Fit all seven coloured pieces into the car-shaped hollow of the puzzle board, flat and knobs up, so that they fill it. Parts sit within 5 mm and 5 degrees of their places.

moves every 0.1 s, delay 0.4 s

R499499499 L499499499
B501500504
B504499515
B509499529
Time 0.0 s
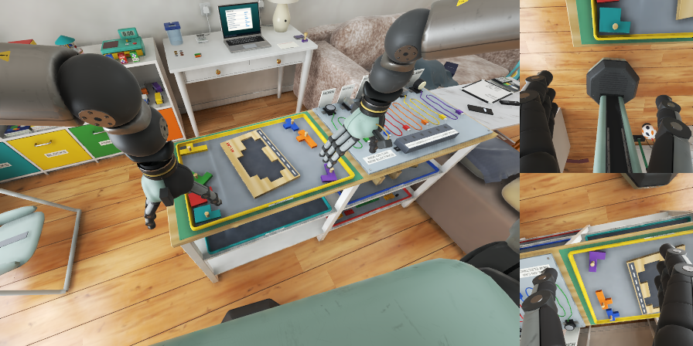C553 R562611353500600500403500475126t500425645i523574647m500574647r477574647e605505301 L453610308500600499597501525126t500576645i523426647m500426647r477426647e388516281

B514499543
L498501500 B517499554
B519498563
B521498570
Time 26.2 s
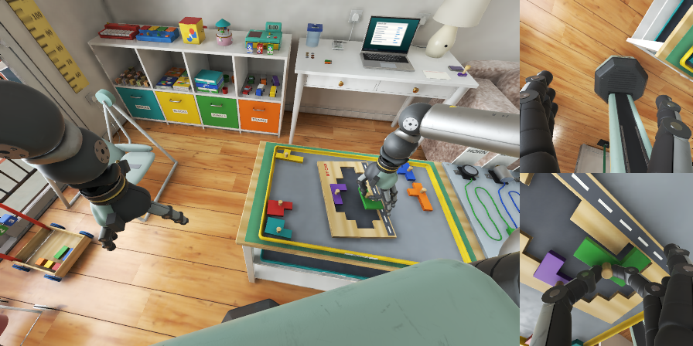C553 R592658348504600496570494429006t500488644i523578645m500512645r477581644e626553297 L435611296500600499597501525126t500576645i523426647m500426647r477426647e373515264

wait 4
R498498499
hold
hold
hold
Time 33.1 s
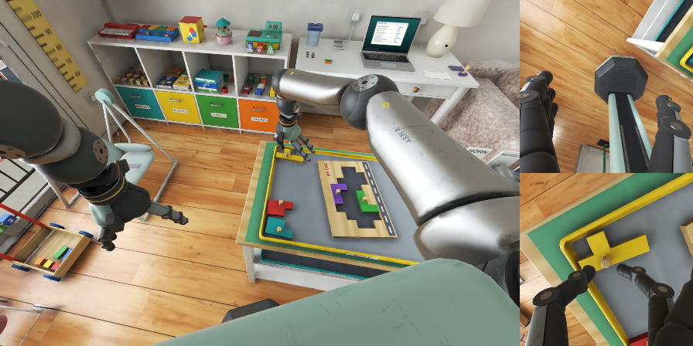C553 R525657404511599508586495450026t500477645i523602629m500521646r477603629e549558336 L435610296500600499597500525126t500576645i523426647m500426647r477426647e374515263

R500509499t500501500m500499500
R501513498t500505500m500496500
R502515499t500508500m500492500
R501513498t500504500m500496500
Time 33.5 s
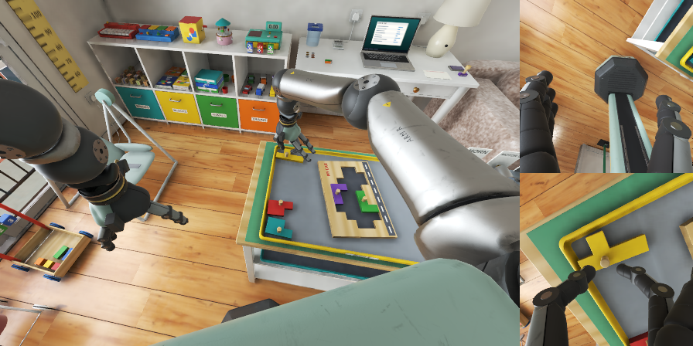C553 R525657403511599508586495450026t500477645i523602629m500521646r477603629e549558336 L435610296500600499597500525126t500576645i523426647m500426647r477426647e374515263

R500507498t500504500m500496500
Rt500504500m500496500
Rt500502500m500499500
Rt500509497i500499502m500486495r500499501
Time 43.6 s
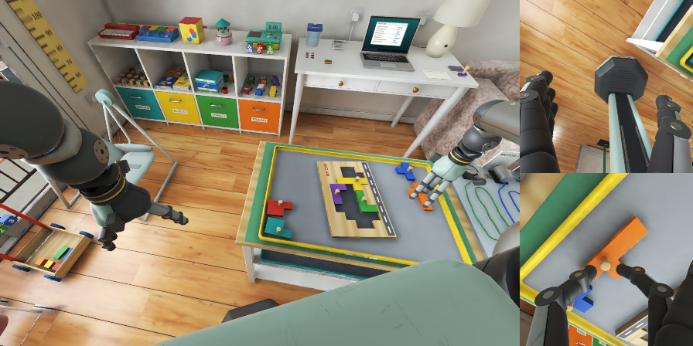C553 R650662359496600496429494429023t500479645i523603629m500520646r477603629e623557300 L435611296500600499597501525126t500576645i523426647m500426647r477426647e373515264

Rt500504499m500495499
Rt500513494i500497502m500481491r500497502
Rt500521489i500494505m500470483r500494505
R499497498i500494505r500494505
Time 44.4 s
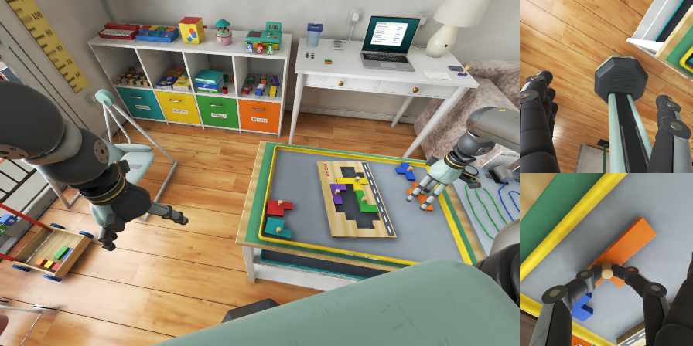C553 R650665359496600496429494430007t500487644i523600631m500512645r477600631e622559301 L435611296500600499597501525126t500576645i523426647m500426647r477426647e373515264

R480477498500499500500
R468485498i500494504m500472485r500495503
R455493497500498500500
R446497497
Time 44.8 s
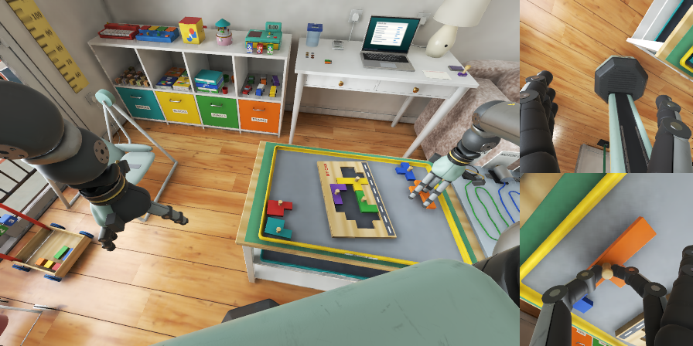C553 R649660359496600496429494429007t500488644i523593637m500512645r477593637e624556299 L435611296500600499597501525126t500576645i523426647m500426647r477426647e373515264

R440498497500498500500i500499500r500497502
R438498496500498501500
R437499496500498501500e495496509 Le501500501
R439499496500498501500i500497501r500499500
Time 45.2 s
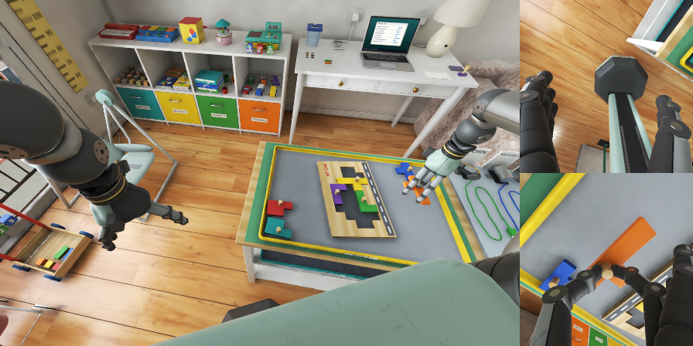C552 R634653358497600496431495428007t500488644i523586642m500512645r477586642e628553292 L435611296500600499597501525126t500576645i523426647m500426647r477426647e373515264

R441498497500498501500i500496502r500501499
R445499496499498500500t500518491i500495502r500501499
R457501497i500495502r500498501
R468504498500499501500
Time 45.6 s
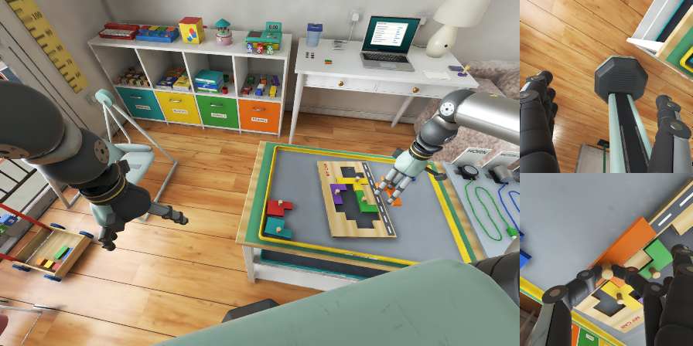C552 R611653357497600496433495426007t500488644i523585642m500512645r477584643e628552293 L435611296500600499597501525126t500576645i523426647m500426647r477426647e373515264

R482508498
R492511499
R498511499
R500508499
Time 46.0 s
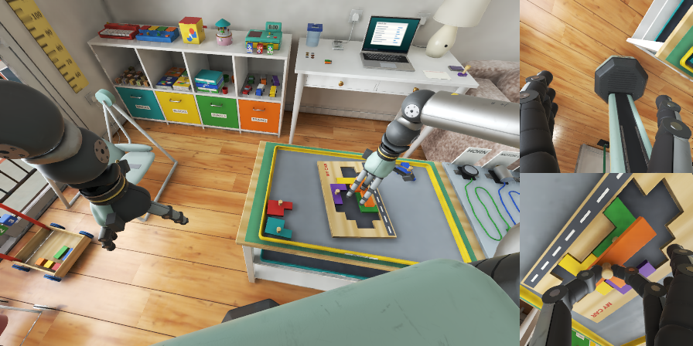C553 R589653356497600496435495425007t500488644i523580644m500512645r477584643e624552300 L435611296500600499597501525126t500576645i523426647m500426647r477426647e373515264

hold
hold
hold
hold
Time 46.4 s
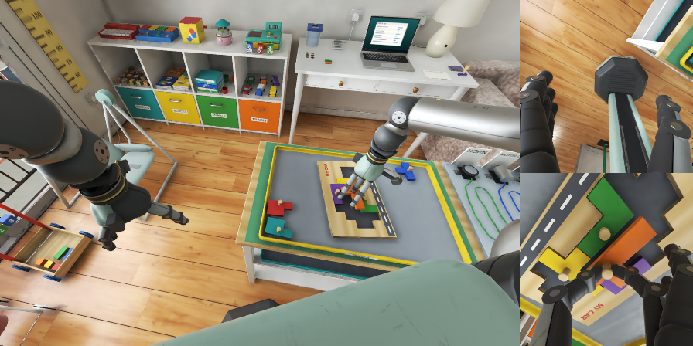C553 R584658355496600496435494424007t500488644i523578645m500512645r477582644e622553303 L435611296500600499597501525126t500576645i523426647m500426647r477426647e373515264

hold
R499501499500501498500
R499502499501502497500
R499502499
R500502499
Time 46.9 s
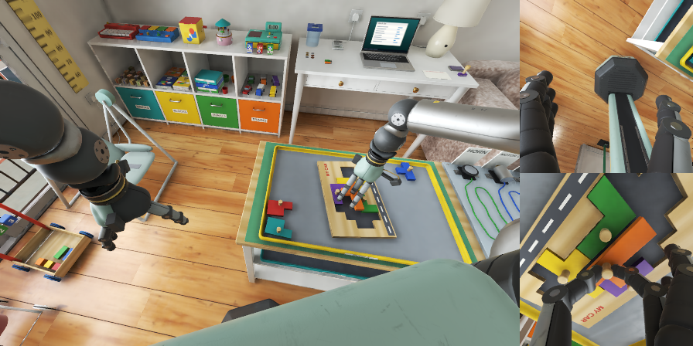C553 R584659356496600496435494424007t500488644i523578645m500512645r477582644e622554303 L435611296500600499597501525126t500576645i523426647m500426647r477426647e373515264

R500504499
R499504499
R499504499
R499504499
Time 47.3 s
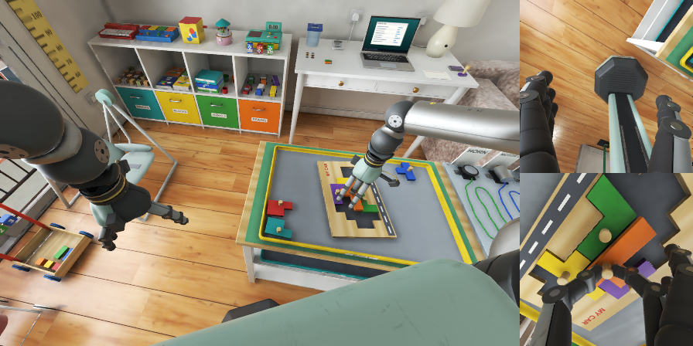C553 R584660356499600496434496425007t500488644i523578645m500512645r477582644e621554303 L435611296500600499597501525126t500576645i523426647m500426647r477426647e373515264

R500503499
R500501500
R500500500
R499500499
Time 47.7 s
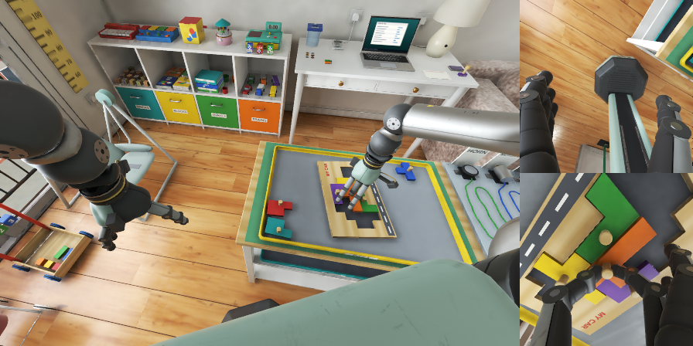C553 R584663356499600496433496425007t500488644i523578645m500512645r477582644e621555304 L435611296500600499597501525126t500576645i523426647m500426647r477426647e373515264

R499500499
hold
hold
R500499499t500514494m500478490r500499500
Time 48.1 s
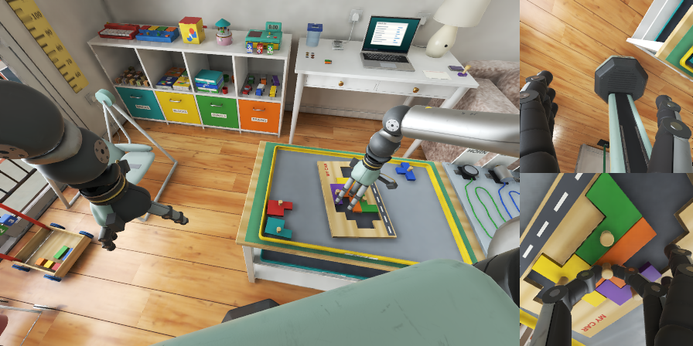C553 R584664356499600496434496425007t500488644i523578645m500512645r477582644e620555304 L435611296500600499597501525126t500576645i523426647m500426647r477426647e373515264

R500500499t500505498m500492497
Rt500499500m500500501r500501500
Rm500501500r500501500
R499499499t500499500
Rt500499500m500500499
Rt500497500m500502499
R500498499t500492500i500508496m500506500r500507496
R500497499t500490500i500514493m500508500r500513491
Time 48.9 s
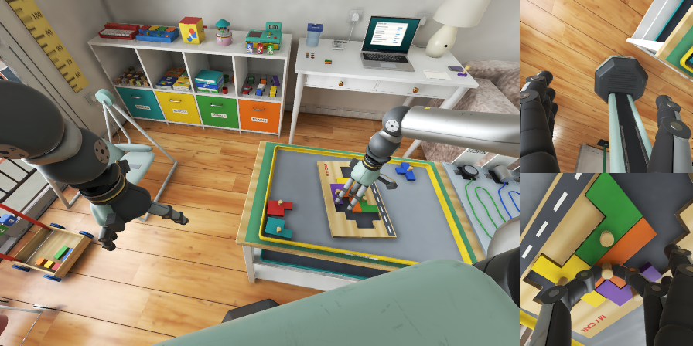C553 R584664356499600497434496425011t500486644i523578645m500514646r477582644e620555304 L435611296500600499597501525126t500576645i523426647m500426647r477426647e373515264

R499496499t500492501i500514492m500505501r500515490
R499492499t500496501i500513491r500513490
R499486498i500512491r500510492
R497481497500498500500e501491500
R493479495500495500500i500506495r500504497
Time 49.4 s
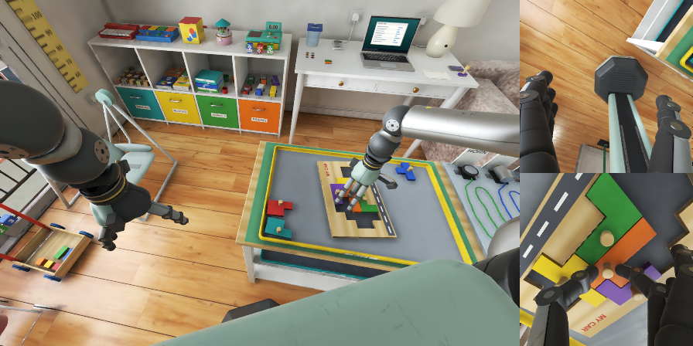C553 R584663356499600497434496425025t500478644i523589639m500521646r477592638e620555304 L435611296500600499597501525126t500576645i523426647m500426647r477426647e373515264

R483484491500489500500i500503497
R473492486499482500500
R461496480499473499500
R452498475500467499500
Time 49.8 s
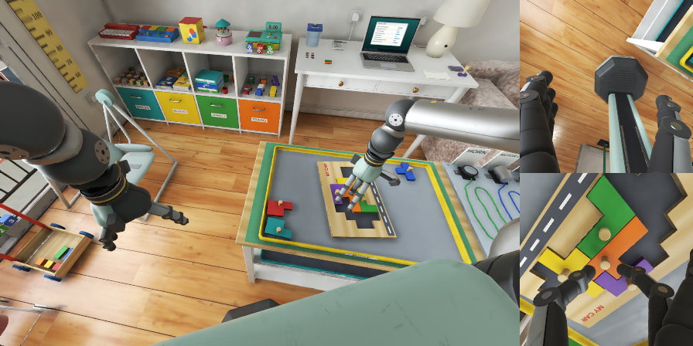C553 R582657355499600497436496423027t500477645i523601631m500521646r477602630e621553303 L435612296500600499597501525126t500576645i523426647m500426647r477426647e373515264

R448499472500464500500e480497522 Le500500500
R447499472499463500500e473497526
R446499472499463500500e469499529
R447499472499463501500e465500528
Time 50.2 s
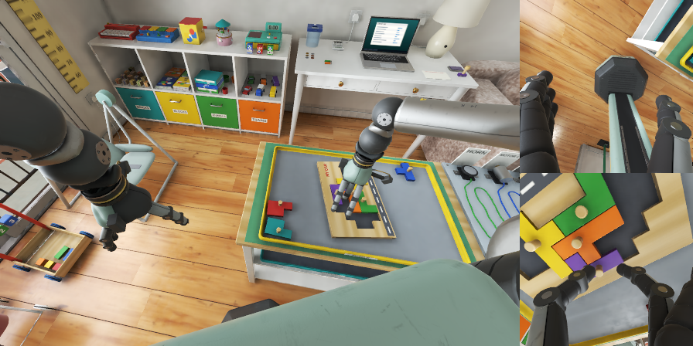C553 R570655349500600496463496407027t500477645i523602629m500521646r477602629e619552306 L435612296500600499597501525126t500576645i523426647m500426647r477426647e373515264

R445499471499462501500e458499530
R447499472500463501500e455498529
R448500472500463501500 Le500502502
R450500473499465501500
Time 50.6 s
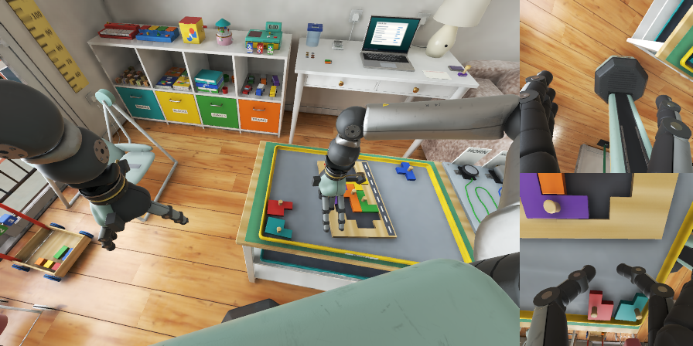C553 R544654335503600496525495403027t500477645i523602629m500521646r477602629e605550319 L435611296500600499597501525126t500576645i523426647m500426647r477426647e374514264

R458500477499471500500
R468500484500478500500
R480504489500485501500
R491507494500492501500
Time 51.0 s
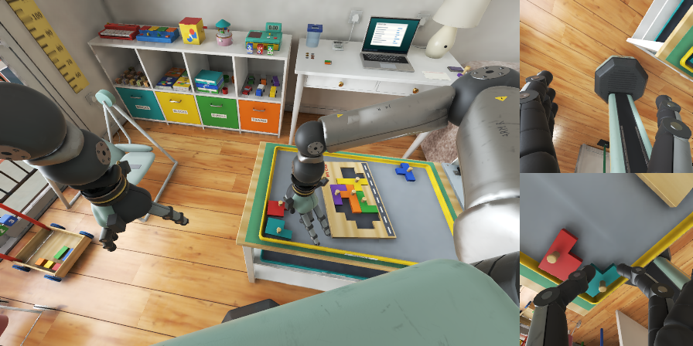C553 R522655324505600497572494431027t500477645i523602629m500521646r477602629e585551331 L435611296500600499597501525126t500576645i523426647m500426647r477426647e374515264

R498507497
R500505499
R500502500
hold
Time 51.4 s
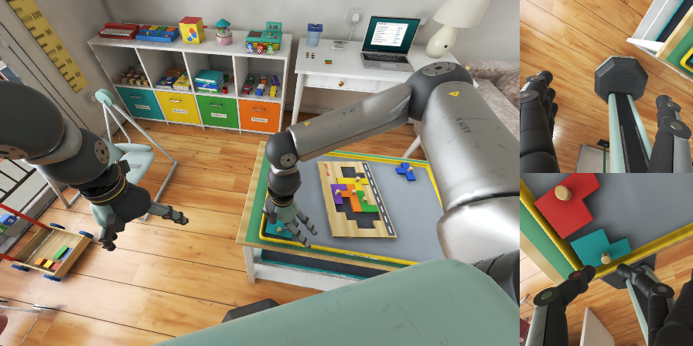C553 R513656319505600498586494450027t500477645i523602629m500521646r477602629e574553334 L435611296500600499597500525126t500576645i523426647m500426647r477426647e374515264

hold
hold
hold
R501500499
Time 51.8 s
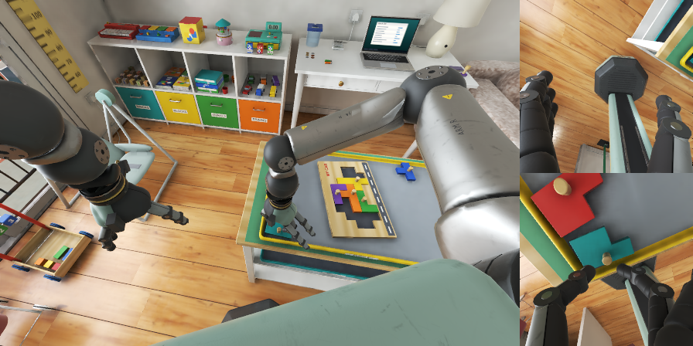C553 R512658319505600498587495450027t500477645i523602629m500521646r477602629e573554334 L435611296500600499597500525126t500576645i523426647m500426647r477426647e374515264

R502500499
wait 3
R501504500
R502508500t500502500m500499500
R502513499t500506500m500495500e497507500
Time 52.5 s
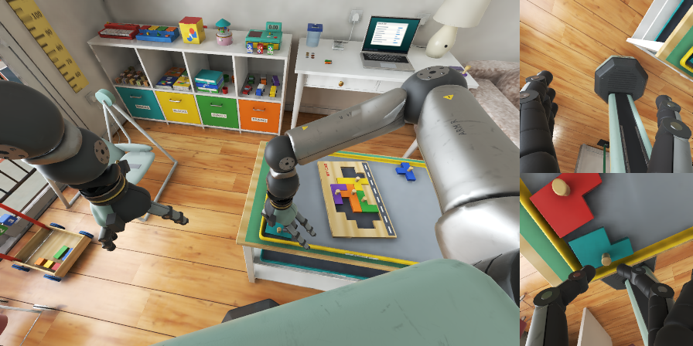C553 R513658319505600498587495450027t500477645i523602629m500521646r477602629e573554334 L435611296500600499597500525126t500576645i523426647m500426647r477426647e374515264

R501515499e497508500
R501512499t500506500m500495500e496507500
R501507499t500506500m500495500
Rt500505500m500495500
R500500499t500504499i500500501m500495499
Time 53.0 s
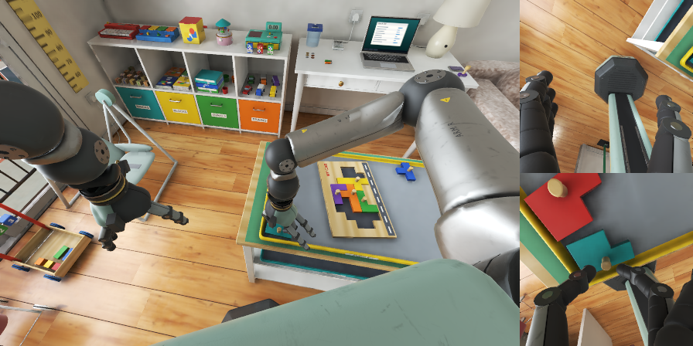C553 R513662319505600498586495450024t500478645i523602629m500520646r477602629e573556334 L435611296500600499597500525126t500576645i523426647m500426647r477426647e374515264

Rt500513495i500498502m500482492r500498502
Rt500520490i500495505m500471484r500495505
Ri500494505r500492506
R501498499t500518491i500494505m500474486r500493506
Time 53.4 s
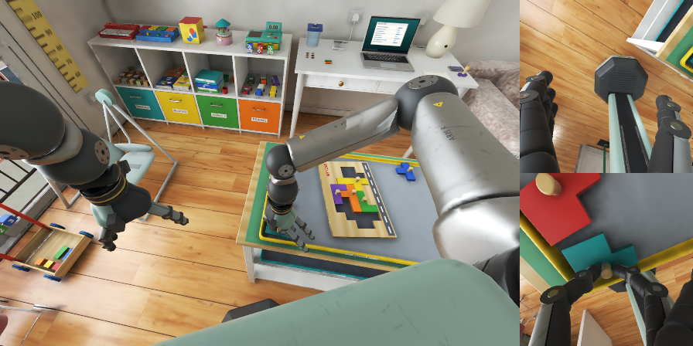C553 R513665319505600498587495450012t500485645i523602629m500514647r477602629e573558334 L435611296500600499597500525126t500576645i523426647m500426647r477426647e374515264

R501492499t500517492i500494505m500475487r500494505
R501485499t500516492i500494505r500493505
R502477501i500493505
R506474504
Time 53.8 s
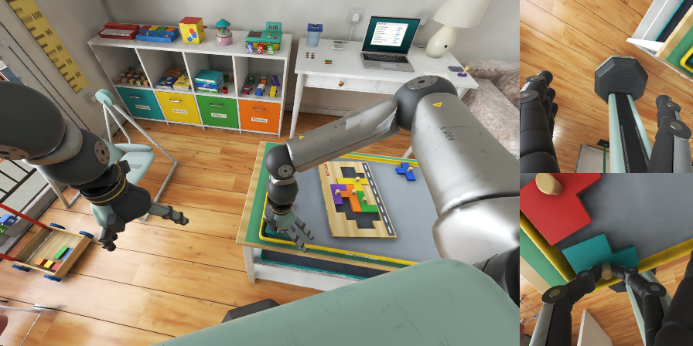C553 R513666319505600498587495450007t500487644i523599632m500512646r477598633e572558334 L435611296500600499597500525126t500576645i523426647m500426647r477426647e374515264

R514478509500499500500t500516493m500475488r500496502
R523486516500498500500i500497502r500496502
R533493524500497500500i500496502r500495503
R541498529500497500500m500476488r500495503
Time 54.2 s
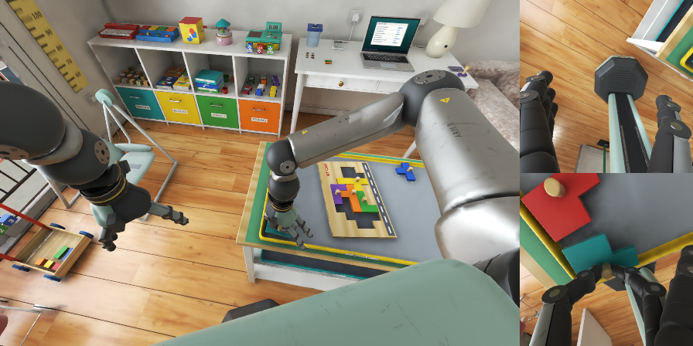C553 R514660319505600498587495450007t500487644i523592638m500512646r477590639e574554334 L435611296500600499597500525126t500576645i523426647m500426647r477426647e374515264

R544500531500496500500e536493483
R546499533500496500500t500514493i500496502m500478489r500498501
R546499534500496500500t500514494i500496502m500479490
R545499533501497499500t500513494i500496502
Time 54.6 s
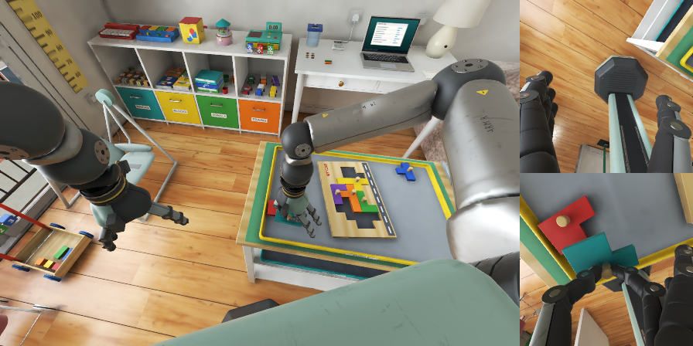C553 R525653328505600498588495453007t500487644i523586641m500512646r477584642e590549328 L435611296500600499597500525126t500576645i523426647m500426647r477426647e374515264

R546499533501497499500i500497501r500499500
R545499533501496500500i500497501m500480490
R545499533501496500500e512497490
R546499533500496500500i500498501r500498501
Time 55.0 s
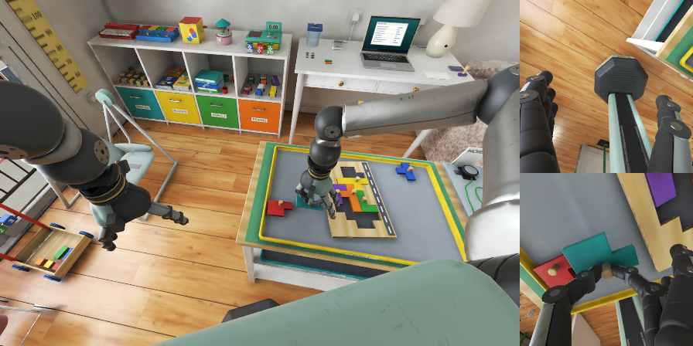C553 R542653341504600497590495458007t500487644i523583643m500512646r477582644e600547322 L435611296500600499597500525126t500576645i523426647m500426647r477426647e373515264

R546499533500496499500
R544499532501496499500
R542499531501497500500
R539499528501497500500
